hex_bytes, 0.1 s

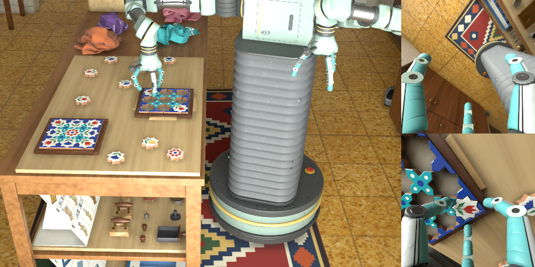R -185 970 1833, 0 100 0, -36 0 93, 69, tips 0 -44 147, 35 20 146, -37 21 146. L 401 794 1597, 0 100 0, -96 0 27, 142, tips 0 82 147, 71 -41 147, -71 -41 147. Base. Camera 1018, 1 54 84, 100 -1 0

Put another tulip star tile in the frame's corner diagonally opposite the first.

8008008008008008006EE80080E8058008008008187F2801800800800800800800000800800800800800800800800800800800800
